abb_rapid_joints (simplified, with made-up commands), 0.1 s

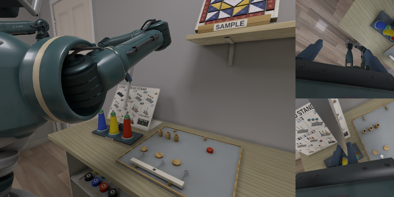R joints 119 28 -104 97 -100 94 101, 541 -165 1147, 48 -34 -81, -60 -80 -1, 14. L joints 136 41 -118 72 -60 104 -154, 494 308 1231, 0 0 -100, 0 -100 0, 110. Torso joints 413. Base. Camera -224 -430 1217, 96 20 -22, 20 -98 -1
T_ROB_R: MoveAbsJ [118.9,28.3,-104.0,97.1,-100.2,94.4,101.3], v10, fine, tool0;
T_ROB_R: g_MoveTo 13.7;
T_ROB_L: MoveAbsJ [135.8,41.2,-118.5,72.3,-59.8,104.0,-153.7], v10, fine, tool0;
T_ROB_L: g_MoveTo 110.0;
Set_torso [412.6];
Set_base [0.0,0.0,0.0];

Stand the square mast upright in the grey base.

T_ROB_R: MoveAbsJ [116.2,26.4,-106.5,101.4,-109.2,89.2,103.0], v300, fine, tool0;
T_ROB_R: g_MoveTo 0.5;
